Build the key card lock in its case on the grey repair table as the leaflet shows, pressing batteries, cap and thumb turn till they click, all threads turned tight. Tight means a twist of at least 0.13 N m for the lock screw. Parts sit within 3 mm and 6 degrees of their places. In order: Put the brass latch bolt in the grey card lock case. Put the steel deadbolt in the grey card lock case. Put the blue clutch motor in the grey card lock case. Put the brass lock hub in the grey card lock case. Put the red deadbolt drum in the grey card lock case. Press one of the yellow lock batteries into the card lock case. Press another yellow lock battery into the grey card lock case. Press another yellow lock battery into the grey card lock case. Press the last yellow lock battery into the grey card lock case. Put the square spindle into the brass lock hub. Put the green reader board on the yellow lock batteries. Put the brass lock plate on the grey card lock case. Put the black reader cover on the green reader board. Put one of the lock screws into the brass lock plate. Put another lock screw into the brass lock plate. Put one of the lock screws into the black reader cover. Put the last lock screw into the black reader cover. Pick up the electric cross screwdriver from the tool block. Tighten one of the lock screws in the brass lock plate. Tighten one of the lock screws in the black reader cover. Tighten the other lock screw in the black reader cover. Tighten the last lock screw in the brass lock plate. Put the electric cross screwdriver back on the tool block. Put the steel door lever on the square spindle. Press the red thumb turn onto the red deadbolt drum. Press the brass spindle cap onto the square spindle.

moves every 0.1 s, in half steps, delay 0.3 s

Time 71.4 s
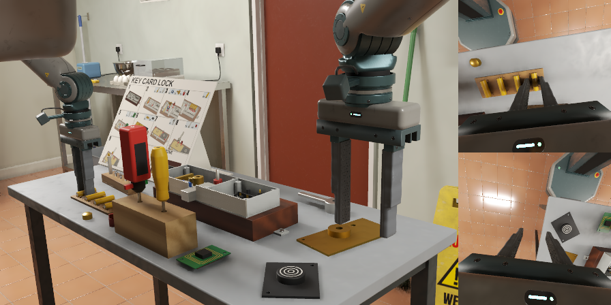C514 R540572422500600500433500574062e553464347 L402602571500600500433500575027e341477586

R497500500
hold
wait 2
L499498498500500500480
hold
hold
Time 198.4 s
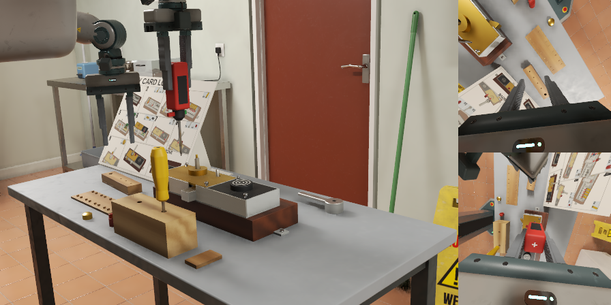C514 R467538559499600499575501567042e516464489 L424572578500600500402500480054e344477587

R500502497502500499500
hold
hold
hold
R499504496
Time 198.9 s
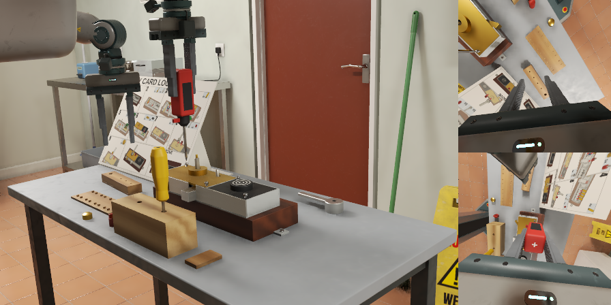C514 R468541560500600500575500567042e515466489 L424572578500600500402500480054e344477587

R499510496
R499510496
hold
hold
hold
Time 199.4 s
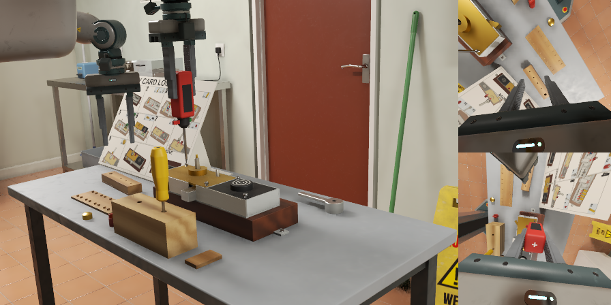C514 R468542560500600500574500567042e515466489 L424572578500600500402500480054e344477587

R499502498
R500508497
R500512497
R500516497
hold
hold
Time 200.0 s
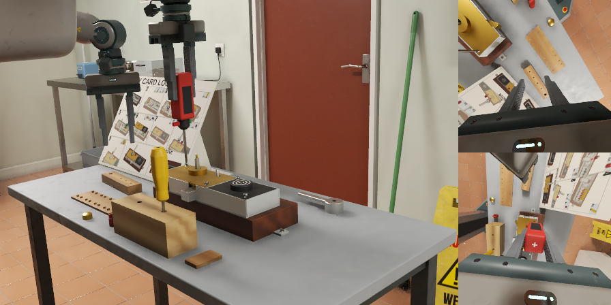C514 R468543560500600499574500567042e514467489 L424572577500600500402500480054e344477587

hold
hold
R500516497
hold
hold
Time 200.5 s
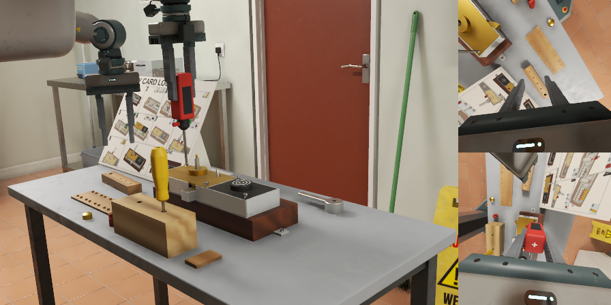C514 R468543560500600499574500567042e514467490 L424572577500600500402500480054e344477587

hold
hold
hold
hold
hold
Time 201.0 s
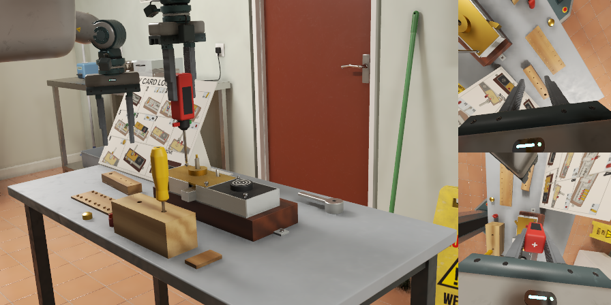C514 R468543560500600499574500567042e514467490 L424572577500600500402500480054e344477587

hold
hold
hold
hold
hold
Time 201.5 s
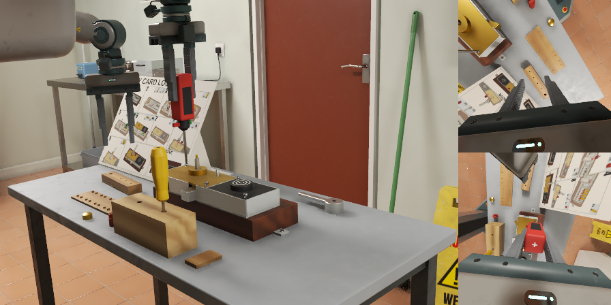C514 R468543560500600499574500567042e514467490 L424572577500600500402500480054e344477587

hold
hold
hold
hold
hold
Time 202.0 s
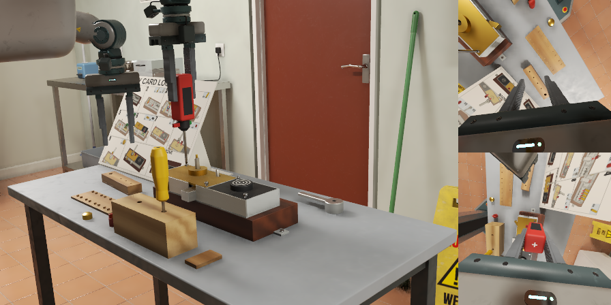C514 R468544560500600499574500567042e514467490 L424572577500600500402500480054e344477587

hold
hold
hold
hold
hold
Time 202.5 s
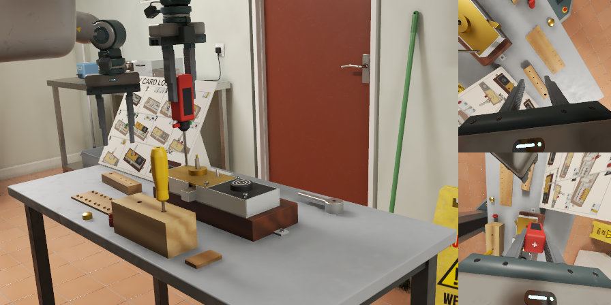C514 R468544560500600499574500567042e514467490 L424572577500600500402500480054e344477587

hold
hold
hold
hold
R500490497
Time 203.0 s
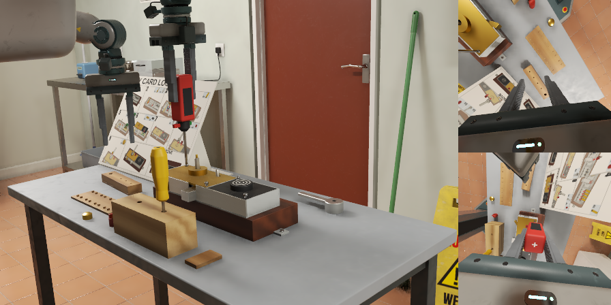C514 R468544560500600499573500568042e514467490 L424572577500600500402500480054e344477587

R500474497
R500464497
R501454494
R509442485
R521432469
R548424439
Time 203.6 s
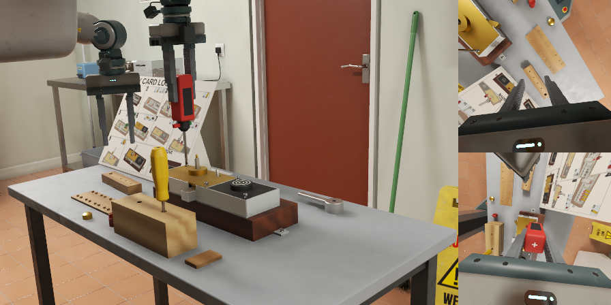C514 R468544561500600499573500568042e515467489 L424572578500600500402500480054e344477587

R571458407
R592484395
R601496390
R602506388
R596514387
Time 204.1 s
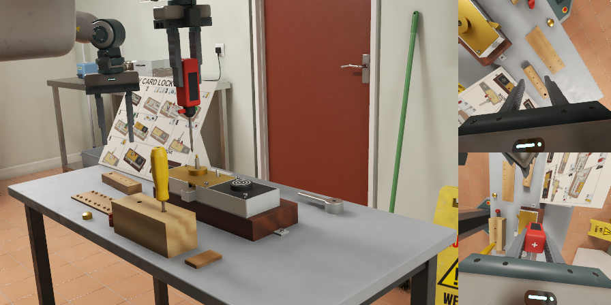C514 R475534551501600501575499567042e528461480 L424571577500600500402500480054e344477587

R579526398
R562536418
R538536448
R520528473
hold
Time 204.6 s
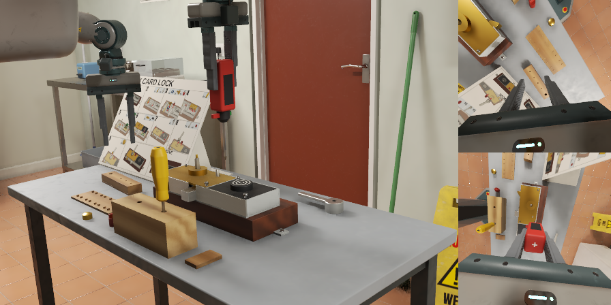C514 R496537529500600501575499567042e546462460 L424572577500600500402500480054e344477587

hold
hold
hold
hold
hold
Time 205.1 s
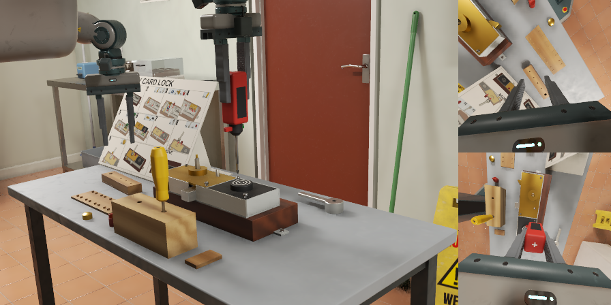C514 R498541527500600500575500567042e548465457 L424572578500600500402500480054e344477587

R500504497
R499512498
hold
R499506496
hold
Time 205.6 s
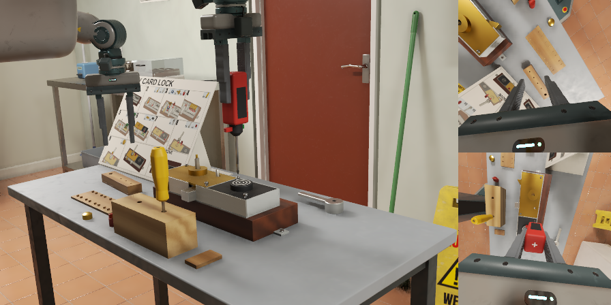C514 R498542526500600500575500567042e548465457 L424572578500600500402500480054e344477587

hold
R500502497
R500508497
R500514497
R500518497
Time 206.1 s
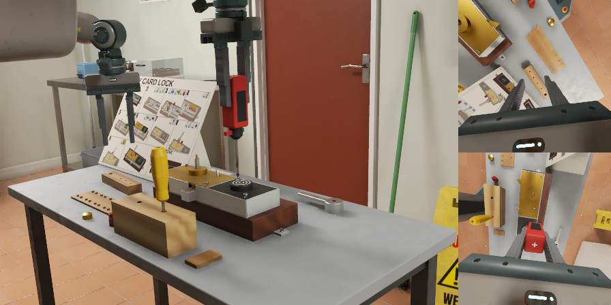C514 R498543526500600500575500567042e548466457 L424572578500600500402500480054e344477587

hold
hold
hold
hold
hold
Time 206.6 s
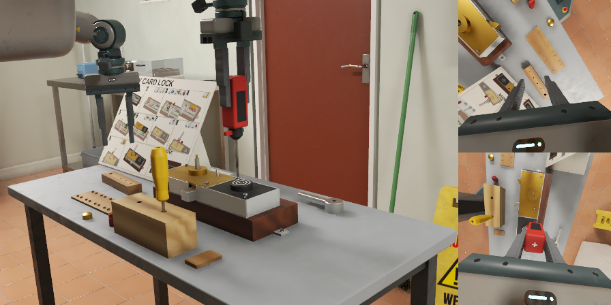C514 R498543526500600500574500567042e547466458 L424572577500600500402500480054e344477587

hold
hold
hold
hold
hold
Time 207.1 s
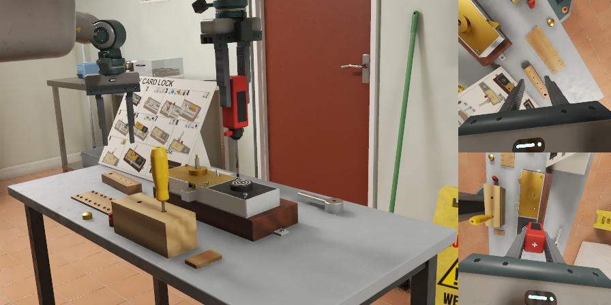C514 R498543526500600499574500567042e547466458 L424572577500600500402500480054e344477587

R499516496
hold
hold
hold
hold
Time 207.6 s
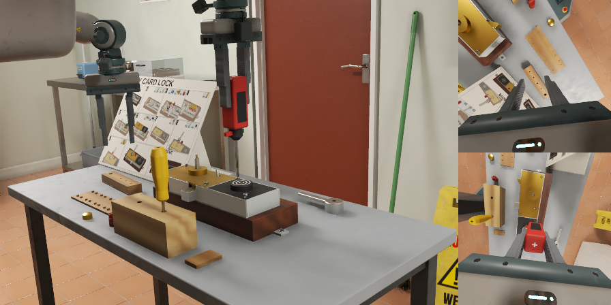C514 R498543526500600500574500567042e547466458 L424572577500600500402500480054e344477587

hold
hold
hold
hold
hold
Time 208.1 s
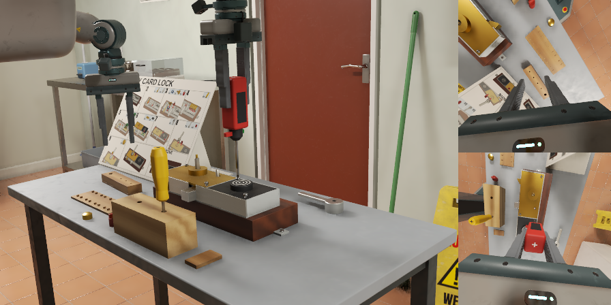C514 R498543526501600499574500567042e547466458 L424572577500600500402500480054e344477587

hold
hold
hold
hold
hold
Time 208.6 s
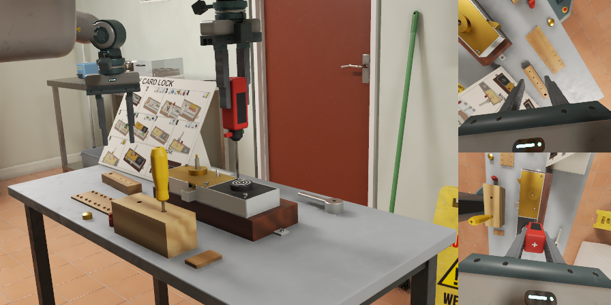C514 R498544526501600500574500567042e547467458 L424572577500600500402500480054e344477587

hold
hold
hold
hold
hold
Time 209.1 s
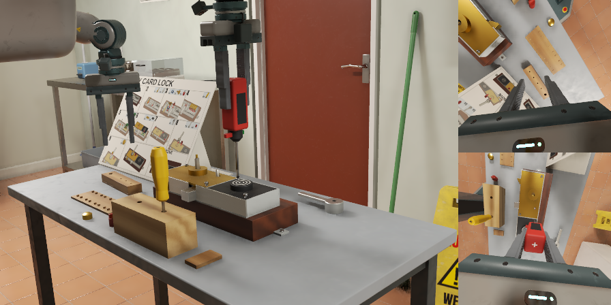C514 R498544526501600500574500567042e547467458 L424572577500600500402500480054e344477587

hold
hold
hold
hold
hold
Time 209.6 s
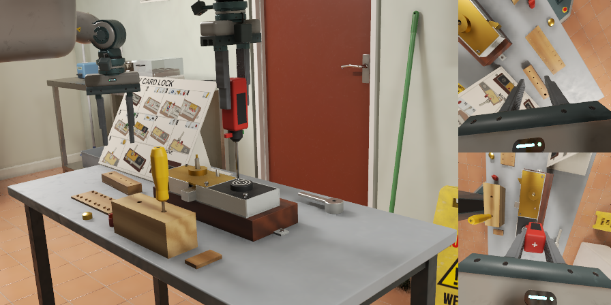C514 R498544526501600500573500568042e547467458 L424572577500600500402500480054e344477587

hold
R500490497
R500474497
R500464497
R501456494
R500446482e508466491
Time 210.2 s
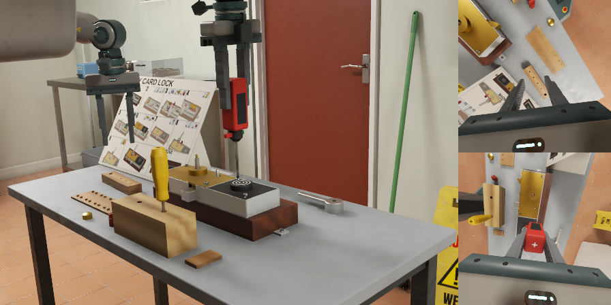C514 R498544526500600500574500567042e548467457 L424572578500600500402500480054e344477587

R501456460e513472481
R504474429e527480457
R511484400
R514494379
R515502374
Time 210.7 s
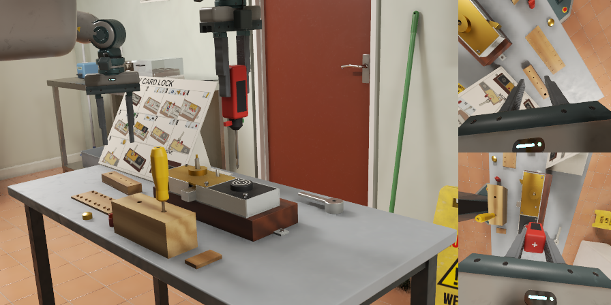C514 R498536522501600500575499567042e550461454 L424572577500600500402500480054e344477587

R511514387
R506524410
R503526443
R500520469
R500512487
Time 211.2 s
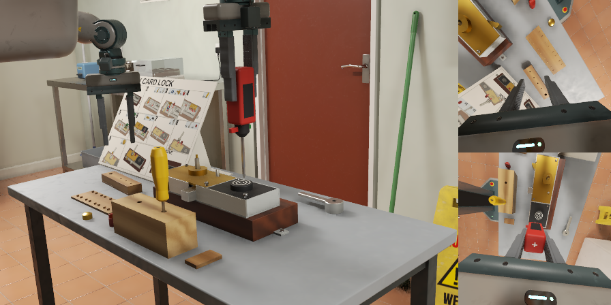C514 R501538499500600501575499567042e558462437 L424571577500600500402500480054e344477587

hold
hold
hold
hold
hold
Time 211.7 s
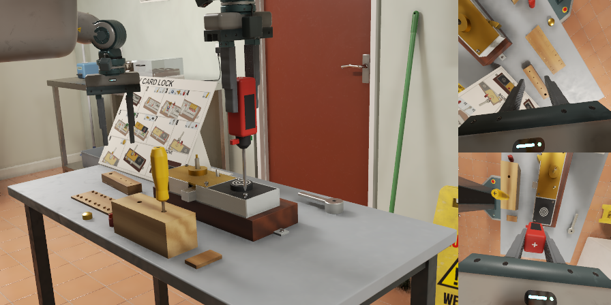C514 R502541497500600500574500567042e559464435 L424572578500600500402500480054e344477587

R500504497
R500510497
R500510497
hold
hold
hold
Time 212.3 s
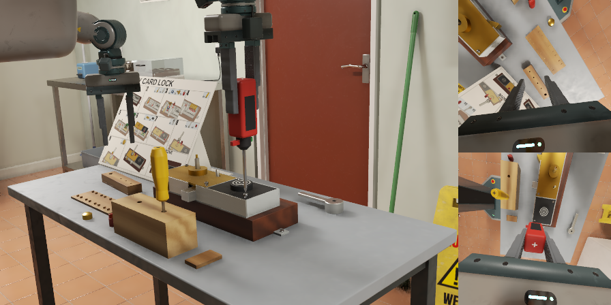C514 R502542496500600500575500567042e559465435 L424572578500600500402500480054e344477587

R500502497
R500508497
R500514497
R499518496
hold
hold
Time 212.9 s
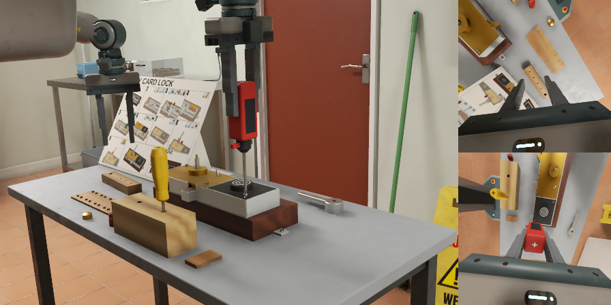C514 R502543497500600500575500567042e559466435 L424572577500600500402500480054e344477587

hold
hold
hold
hold
hold
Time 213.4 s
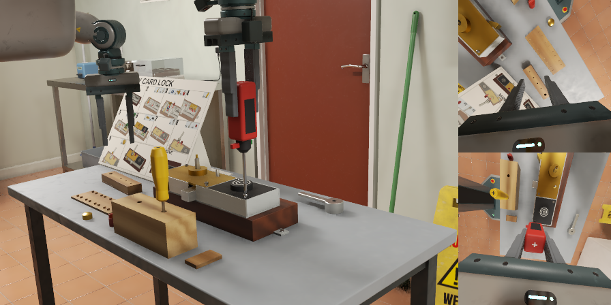C514 R501543497500600500574500567042e559466435 L424572577500600500402500480054e344477587

hold
hold
hold
hold
hold
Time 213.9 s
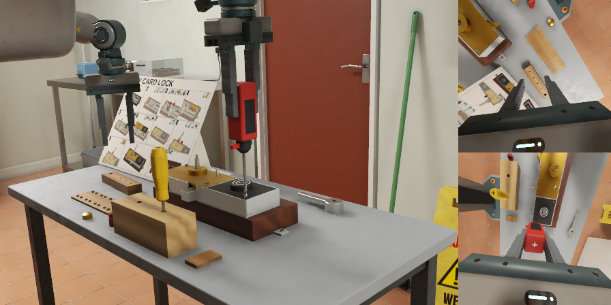C514 R501543497500600500574500567042e559466435 L424572577500600500402500480054e344477587

hold
hold
hold
hold
hold
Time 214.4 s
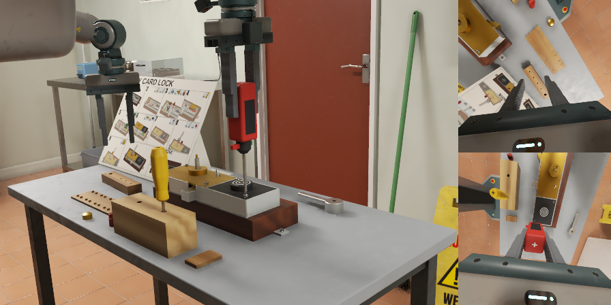C514 R501543497500600500574500567042e559466435 L424572577500600500402500480054e344477587

hold
hold
hold
hold
hold
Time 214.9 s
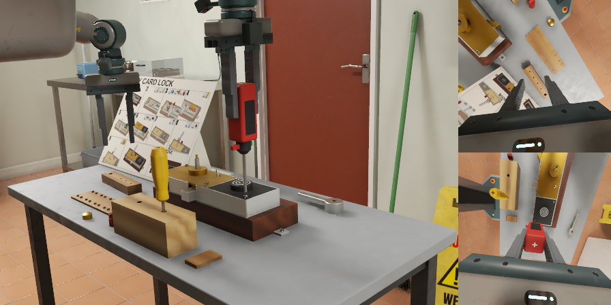C514 R501543497500600500574500567042e559466435 L424572577500600500402500480054e344477587

hold
hold
hold
hold
hold
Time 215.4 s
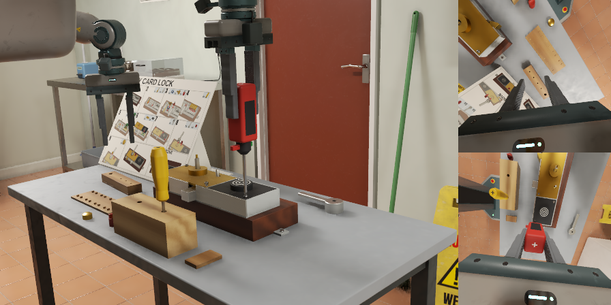C514 R501544497500600500574500567042e559467435 L424572578500600500402500480054e344477587

hold
hold
hold
hold
hold
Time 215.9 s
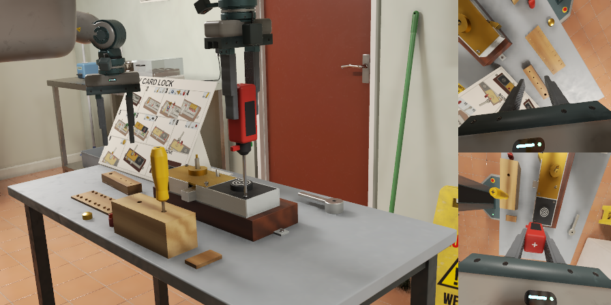C514 R501544497500600500573500568042e559466435 L424572578500600500402500480054e344477587

hold
R500490497
R500474497
R500464497
R499456498
R491446508e496462517
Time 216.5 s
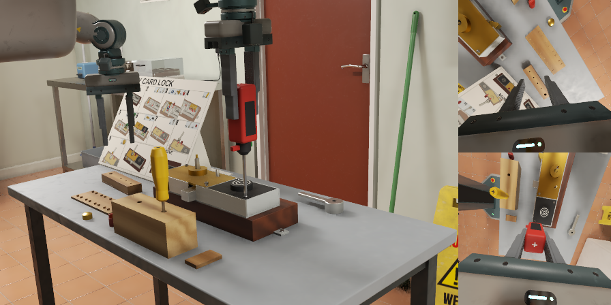C514 R501544497500600500573500568042e559466435 L424572578500600500402500480054e344477587

R477438519
R453438547
R430480566
R422498588
R419506593
